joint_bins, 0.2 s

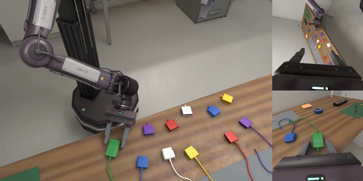R joints 9 57 -54 90 67 -87 -115, 408 -541 17, 13 -84 -53, -99 -16 0, 52. L joints 91 23 -79 76 -58 33 149, 553 -92 330, -10 -79 -60, 6 60 -80, 90. Torso joints 771. Camera 599 -803 710, -24 58 -78, 92 39 1

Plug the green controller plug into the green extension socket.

145 141 104 140 131 113 135 120 128 128 128 128 128 128 128 208 128
